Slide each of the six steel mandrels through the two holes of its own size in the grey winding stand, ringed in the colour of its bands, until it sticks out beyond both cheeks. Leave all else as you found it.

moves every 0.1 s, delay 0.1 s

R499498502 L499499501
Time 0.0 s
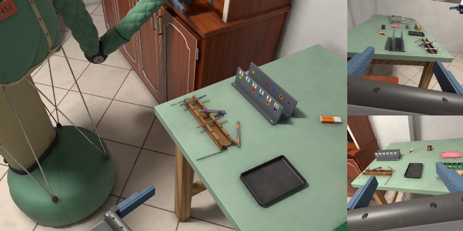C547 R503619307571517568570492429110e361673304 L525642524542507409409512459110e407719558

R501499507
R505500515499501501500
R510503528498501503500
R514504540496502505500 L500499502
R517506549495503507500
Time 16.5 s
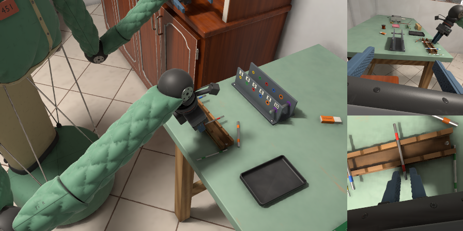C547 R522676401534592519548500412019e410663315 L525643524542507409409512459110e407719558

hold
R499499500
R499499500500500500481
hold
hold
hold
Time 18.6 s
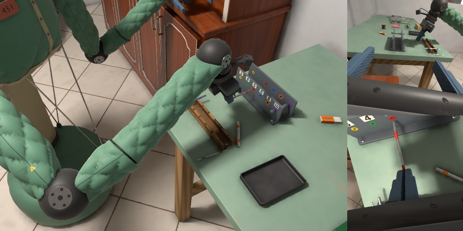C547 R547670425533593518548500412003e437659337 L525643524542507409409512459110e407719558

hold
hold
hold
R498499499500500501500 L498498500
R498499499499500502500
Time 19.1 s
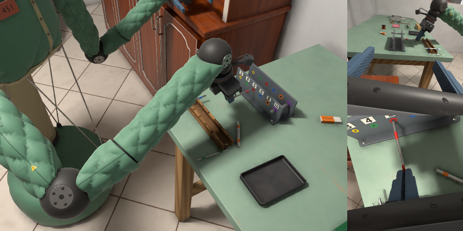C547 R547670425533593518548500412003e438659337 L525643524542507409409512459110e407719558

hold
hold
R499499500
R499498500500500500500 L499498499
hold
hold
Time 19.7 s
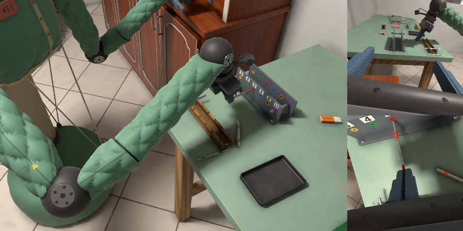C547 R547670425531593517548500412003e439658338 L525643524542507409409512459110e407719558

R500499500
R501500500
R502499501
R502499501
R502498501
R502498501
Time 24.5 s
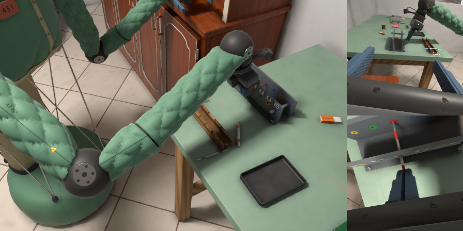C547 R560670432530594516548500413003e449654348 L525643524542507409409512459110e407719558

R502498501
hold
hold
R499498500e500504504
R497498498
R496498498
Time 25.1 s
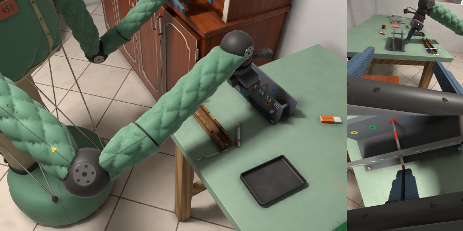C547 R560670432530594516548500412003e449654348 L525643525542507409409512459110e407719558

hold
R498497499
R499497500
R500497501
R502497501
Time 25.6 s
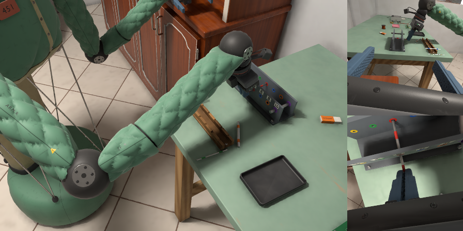C547 R560670432530594516548500412003e449655348 L525643524542507409409512459110e407719558

R502497501
R502497501
hold
hold
R500498500
R497498498
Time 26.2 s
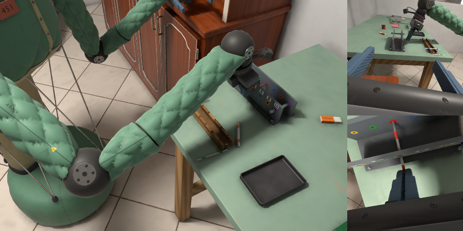C547 R560670432529594516549500413003e449654348 L525643524542507409409512459110e407719558

R496497498
hold
R498497499
hold
R500497500
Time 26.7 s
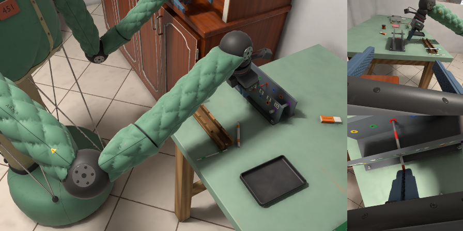C547 R560670432530594516548500412003e449654348 L525643525542507409409512459110e407719558

R501497501
R502497502
R503497502
hold
hold
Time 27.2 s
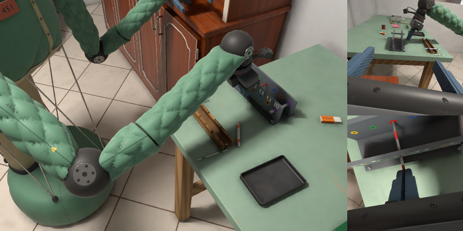C547 R560670432529594516548500413003e449654348 L525643524542507409409512459110e407719558

R502498501
L499499500
hold
R500498500
R497498498
hold
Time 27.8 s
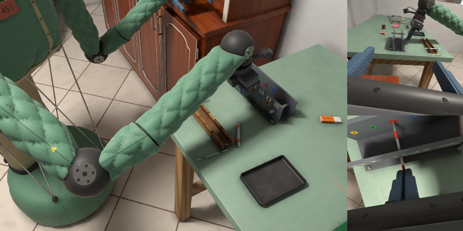C547 R560670432529594516548500413003e449654348 L525643525542507409409512459110e407719558

R497497498
R497497499
R498497500 L498498500
R500497501
R502497501 L499498500
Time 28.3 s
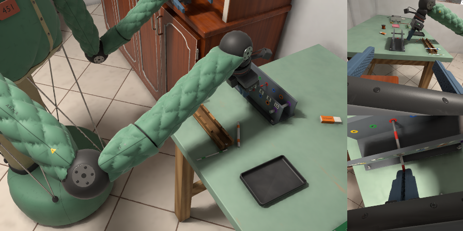C547 R560670432530594516548500412003e449654347 L525643525542507409409512459110e406719558

R502497501
R502498501
hold
hold
hold
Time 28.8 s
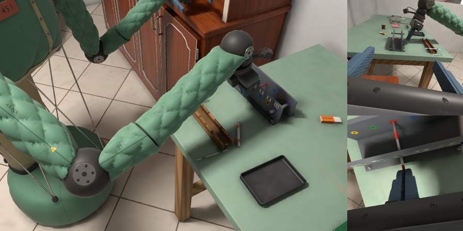C547 R560670432530594516549500413003e449654348 L525643524542507409409512459110e407719559

R500498500 L499499499
R497498498
hold
R496497498
R497497499 L498497500
R499497500
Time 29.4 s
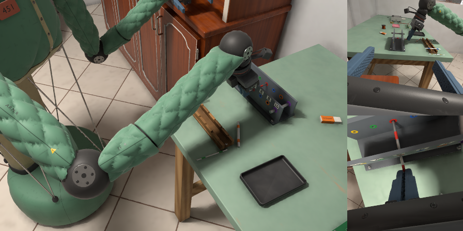C547 R560670432530594517548500412003e449654347 L525643524542507409409512459110e406719558

R500498501
R502498501 L499499499
R502498501
R502498501
hold
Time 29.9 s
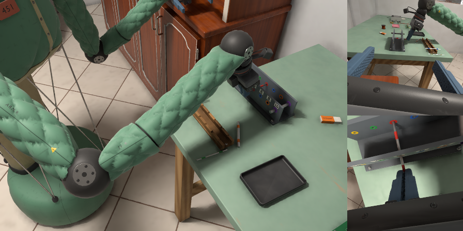C547 R560670432530594516549500413003e449654348 L525643524542507409409512459110e407719558

R502498501
hold
hold
R498498499
hold
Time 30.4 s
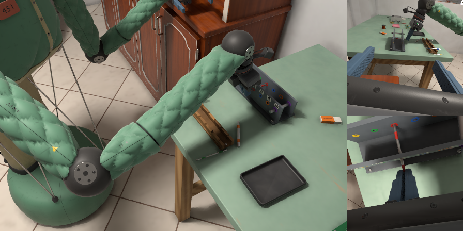C547 R561670433530594517548500413003e449654348 L525643525542507409409512459110e407719559

R501498501
R505499503
R507499504
R507499504
R505499503
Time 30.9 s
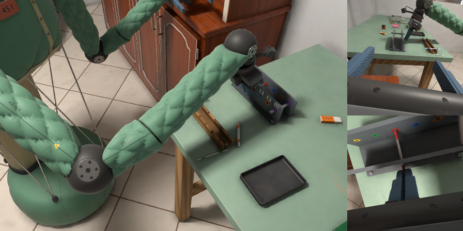C547 R563670434530594517548500413003e451653350 L525643525542507409409512459110e407719559

R503499502
R501499501500500500514
hold
R500499500
hold
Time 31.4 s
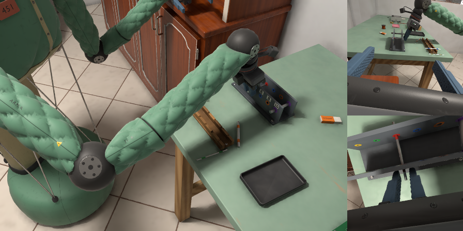C547 R565670435530594517548500413017e452652352 L525643524542507409409512459110e407719559

hold
hold
hold
R496492498
R490486497
R478482494500500499500e493503491
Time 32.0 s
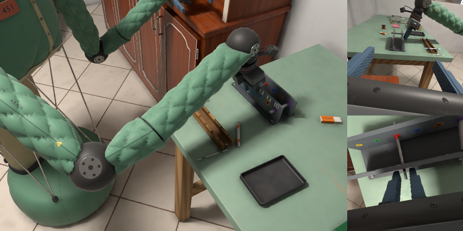C547 R564669435530594517548500413017e452652351 L525643524542507409409512459110e407719559

R466483491500500499503
R456487490
R451492489501500500500
R450496489501500500500
R449498489
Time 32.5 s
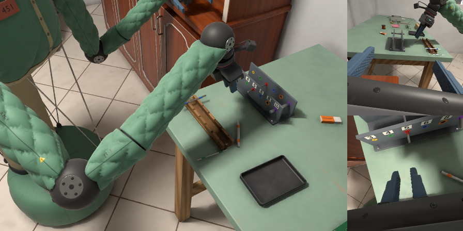C547 R545662430532593517548500412020e444655341 L525643524542507409409512459110e406719559

R449500490500500500500e473514480
R448501491
R449503491501500500500
R452505491
R460508492
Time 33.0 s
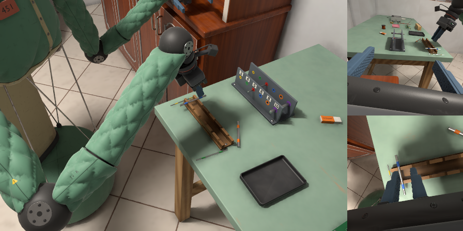C547 R519663425533593518548500412020e428662329 L525643524542507409409512459110e406719558

R470510495500499500500
R484510498
R493508499500500500500
R498505500
hold
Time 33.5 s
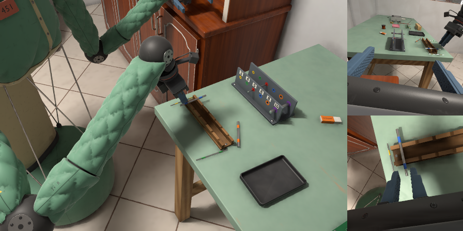C547 R509668424533593518548500412020e419666323 L525643525542507409409512459110e407719559

hold
R498498499
hold
R499503500
R500509500
R500512500
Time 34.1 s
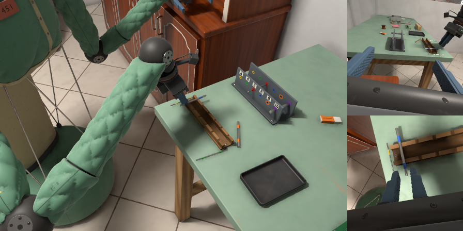C547 R509669424533593518548500412020e418666323 L525643524542507409409512459110e407719559

R500512500
R500509500
R500506500
R499503500
R499502500
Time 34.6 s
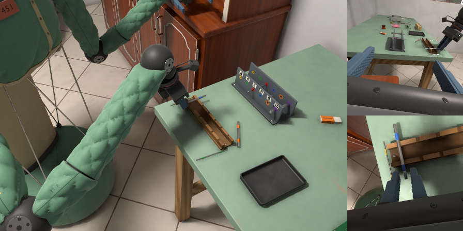C547 R509675424533593518548500412020e416668324 L525643525542507409409512459110e407719559

hold
hold
hold
R499499499500500500480
hold
hold
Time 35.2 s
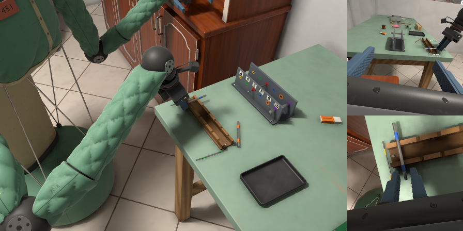C547 R509676424533593518548500412020e416668324 L525643524542507409409512459110e407719559

hold
hold
hold
R500491499
R503484499
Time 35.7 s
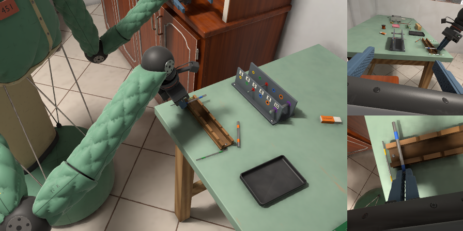C547 R509676424533593518548500412004e416668324 L525643524542507409409512459110e407719559

R516479495
R530481491e519490507
R542487488500500501500
R548495487
R550500488
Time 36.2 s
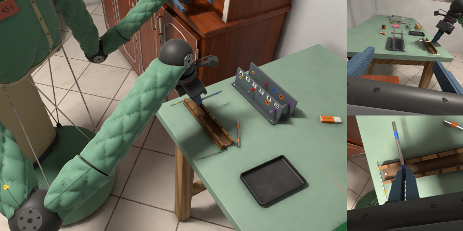C547 R524668420532593518548500413004e424663326 L525643524542507409409512459110e407719559

R550502489
R545502493
R538502496499500500500
R527501500
R517500502
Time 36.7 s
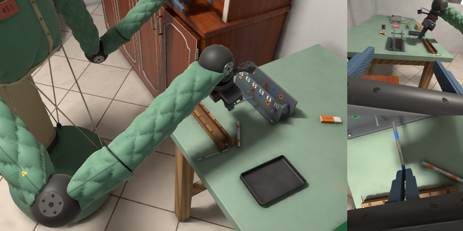C547 R547670416531594517549500413004e435657332 L525643524542507409409512459110e407719559

R508499502
R504498501
R501498500
hold
hold
R500499500
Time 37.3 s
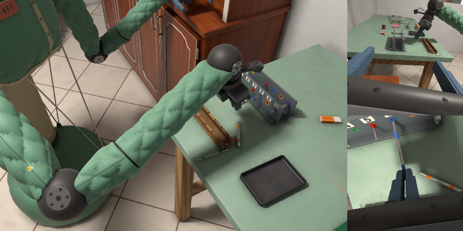C547 R551670417531593517549500413004e438656335 L525643525542507409409512459110e407719559

R501499501
R501499501
R501498501
R502498501
R502498502
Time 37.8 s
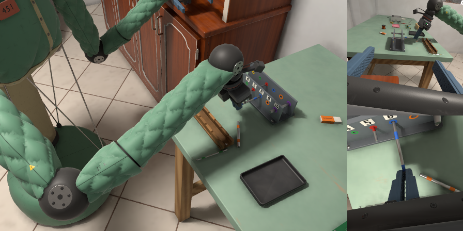C547 R552670418531594517549500413004e439656335 L525643524542507409409512459110e407719559

hold
hold
hold
R502498501
R505498503e506501510
R509498506e510500514
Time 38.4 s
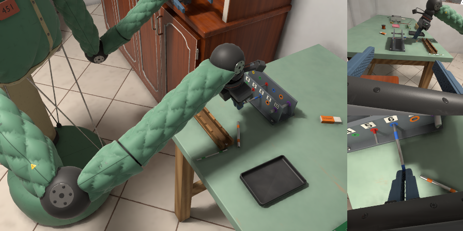C547 R553670418531594517549500413004e440655336 L525643524542507409409512459110e407719559

R512498508
R514498508
R515498508
R513498507500500500500
R510498506
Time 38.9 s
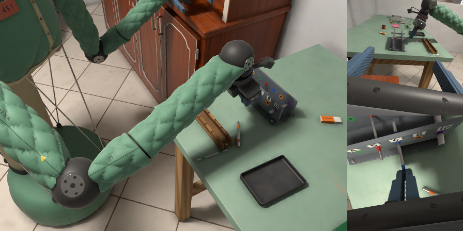C547 R560670422531594517549500413004e445654342 L525643524542507409409512459110e406719559

R507498505
R505498503
R503498502
R503498502
hold
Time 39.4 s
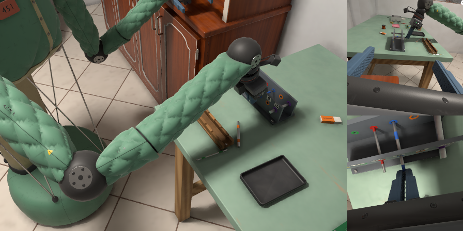C547 R565670425531594517549500413004e448653345 L525643524542507409409512459110e406719559

hold
hold
R503498502
R507498504
R507498505
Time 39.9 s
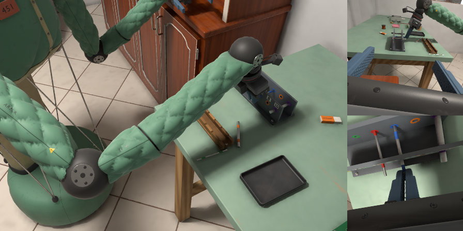C547 R566670426530594517549500413004e449652346 L525643524542507409409512459110e406719559

R505498503
R503498502
R502498501500500500514
hold
R500498500
